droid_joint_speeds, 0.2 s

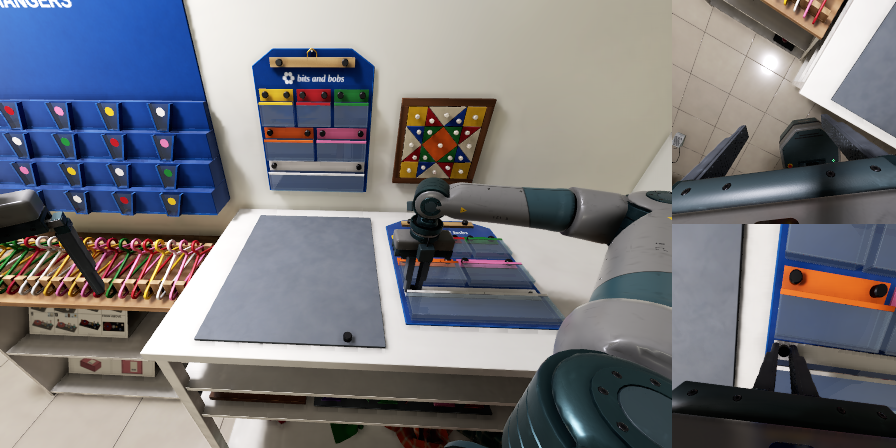R joints 87 87 -92 122 -93 86 72, 420 -502 823, 1 -1 -100, -60 -80 0, 18. L joints 107 32 -90 96 106 -98 64, 607 157 1019, 0 0 -100, 0 -100 0, 128. Torso joints 596. Base. Head -35 33. Camera 125 -51 1341, 69 -48 -54, -57 -82 0

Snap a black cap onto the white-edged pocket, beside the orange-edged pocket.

[-0.04, -0.01, -0.02, -0.02, -0.03, -0.05, -0.01, 1.00, 0.00, -0.01, 0.00, -0.02, 0.00, 0.00, -0.01, 0.00, -0.002, 0.000, 0.000, 0.00, 0.00, 0.00]
